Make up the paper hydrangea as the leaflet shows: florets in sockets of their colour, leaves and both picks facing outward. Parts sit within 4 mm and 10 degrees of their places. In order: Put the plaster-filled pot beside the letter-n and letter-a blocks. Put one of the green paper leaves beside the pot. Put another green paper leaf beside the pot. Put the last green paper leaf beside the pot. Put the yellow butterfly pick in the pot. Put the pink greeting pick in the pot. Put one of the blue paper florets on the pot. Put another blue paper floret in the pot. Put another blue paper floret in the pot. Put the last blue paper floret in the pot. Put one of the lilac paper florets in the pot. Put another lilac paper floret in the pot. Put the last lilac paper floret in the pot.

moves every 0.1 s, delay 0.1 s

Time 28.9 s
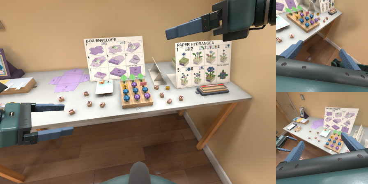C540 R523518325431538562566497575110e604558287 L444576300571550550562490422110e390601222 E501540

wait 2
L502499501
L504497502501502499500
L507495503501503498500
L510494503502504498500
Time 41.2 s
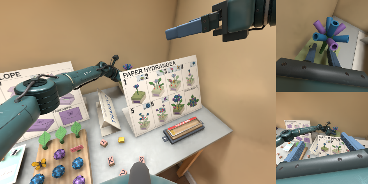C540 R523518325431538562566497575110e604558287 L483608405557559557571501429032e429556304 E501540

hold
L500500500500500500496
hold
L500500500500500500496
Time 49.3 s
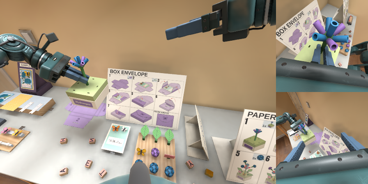C540 R523518325431538562566497575110e604558287 L450567336580559508509500400010e372536264 E501540

hold
E501501
E514509
E540527
E567545
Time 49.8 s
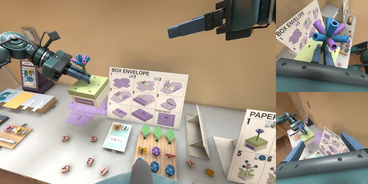C541 R526517324433538564568497573110e606558284 L453566338581559505507500400010e373536268 E502541

E579553
E569546
hold
hold
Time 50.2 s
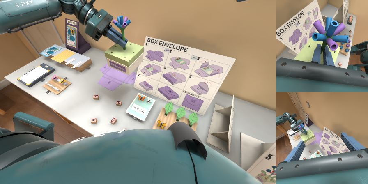C553 R554512313455538581587497550110e619553252 L489561348579559481477500403010e392531305 E520553

hold
hold
hold
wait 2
L491506494500502499500
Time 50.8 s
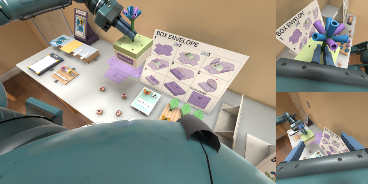C554 R558512311458538583589497546110e620552247 L494560349578559478473500404010e395530310 E522554

L483516489500504499500
L476524485500505500500
L473525484500505500500
L472527482499506500500
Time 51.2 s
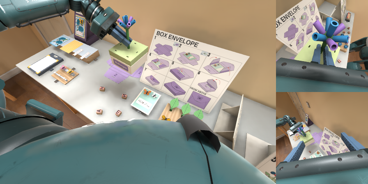C554 R558512311458538583589497546110e620552247 L488567345577559474468500405010e391533306 E522554

L472528482499507500500
L472528483500506500500
L472528483500506500500
L472527483500506500500
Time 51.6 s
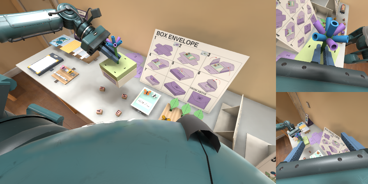C554 R558512311458538583589497546110e620552247 L476581338574559467459500409010e385537300 E522554

L473527483500506499500
L476529485499506499500
L479530487499505500500
L485530491
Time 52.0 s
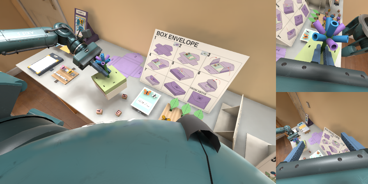C554 R558512311458538583589497546110e620552247 L465594330571559460451500413010e382539295 E522554

L489530494500502500500
L494525497
L497518499
L499508499
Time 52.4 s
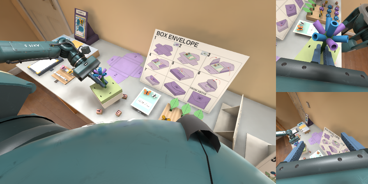C554 R558512311458538583589497546110e620552247 L460608327569559458448500414010e382541295 E522554

hold
L500497500
hold
hold
hold
